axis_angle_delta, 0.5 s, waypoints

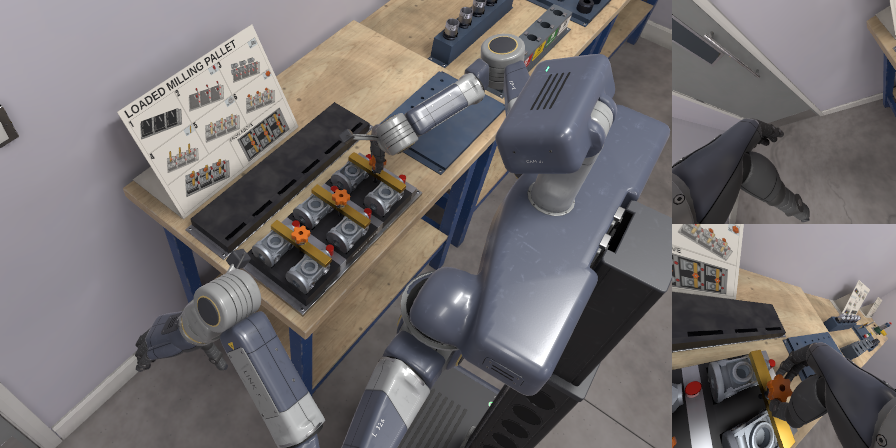R 443 -241 105, 0 0 -100, 56 -83 0, 31, tips 15 23 124, 24 68 125, 6 68 126, -10 43 56, -22 42 50. L 403 439 272, -13 7 -99, -93 -35 10, 96, tips 15 12 123, 21 -106 124, 4 -106 125, -13 -107 122, -28 -104 102. Base. Camera -4 662 1215, 31 -50 -81, -83 -56 3

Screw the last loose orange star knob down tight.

right position: 0.0 0.1 0.0; rotation: 0.00 0.01 1.00 34.9; gripper: 4.3; thumb: 0.0 -0.5 0.0; index: 0.0 0.6 0.0; middle: 0.0 0.8 0.0; ring: 0.0 -0.2 0.4; little: 0.0 -0.1 0.3
left position: 0.0 0.0 0.0
base: 0.0 0.0 0.0
